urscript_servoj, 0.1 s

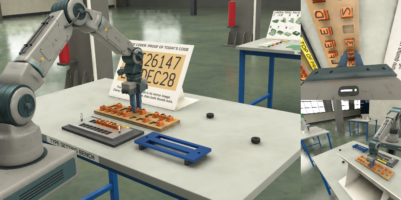R joints -7 50 -15 81 14 51 90, 666 -24 34, 1 -1 -100, 98 -20 1, 21. Torso joints 540. Base. Camera -609 -857 535, 82 49 -29, 50 -86 -5
servoj([-0.1234, 0.8679, -0.2566, 1.4103, 0.2412, 0.8855, 1.5753])
rq_move(207)
set_torso([0.540])
set_base([0.000, 0.000, 0.0000])

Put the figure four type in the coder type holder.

servoj([-0.1239, 0.8641, -0.2576, 1.4099, 0.2403, 0.8897, 1.5755])
rq_move(255)
